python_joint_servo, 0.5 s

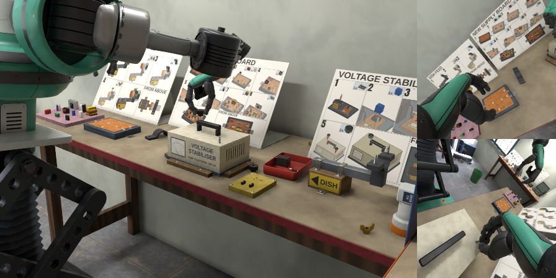R joints 83 27 -78 61 112 -83 -85, 553 -87 858, 0 0 -100, -40 92 0, 17, tips 16 30 124, 24 61 126, 6 63 125, -10 42 56, -22 42 51. L joints 83 81 -73 135 59 -72 57, 449 244 953, 0 0 -100, -100 1 0, 43, tips 15 -18 124, 24 -76 126, 6 -76 125, -10 -40 66, -22 -39 60. Torso joints 226. Base. Camera -419 -915 1192, 73 60 -32, 64 -77 1
right.servo_j([1.443, 0.472, -1.356, 1.059, 1.961, -1.441, -1.477])
right.gripper.move(0.017)
right.move_thumb(0.016, 0.030, 0.124)
right.move_index(0.024, 0.061, 0.126)
right.move_middle(0.006, 0.063, 0.125)
right.move_ring(-0.010, 0.042, 0.056)
right.move_little(-0.022, 0.042, 0.051)
left.servo_j([1.446, 1.411, -1.271, 2.349, 1.035, -1.248, 0.999])
left.gripper.move(0.043)
left.move_thumb(0.015, -0.018, 0.124)
left.move_index(0.024, -0.076, 0.126)
left.move_middle(0.006, -0.076, 0.125)
left.move_ring(-0.010, -0.040, 0.066)
left.move_little(-0.022, -0.039, 0.060)
torso.move(0.226)
base.move(0.000, 0.000, 0.000)

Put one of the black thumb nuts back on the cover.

right.servo_j([1.434, 0.468, -1.356, 1.052, 1.956, -1.434, -1.484])
right.gripper.move(0.003)
right.move_thumb(0.017, 0.047, 0.118)
right.move_index(0.022, 0.051, 0.123)
right.move_middle(0.006, 0.055, 0.122)
right.move_ring(-0.010, 0.042, 0.057)
right.move_little(-0.022, 0.042, 0.050)
left.move_thumb(0.015, -0.019, 0.125)
left.move_ring(-0.010, -0.039, 0.066)
left.move_little(-0.021, -0.039, 0.059)
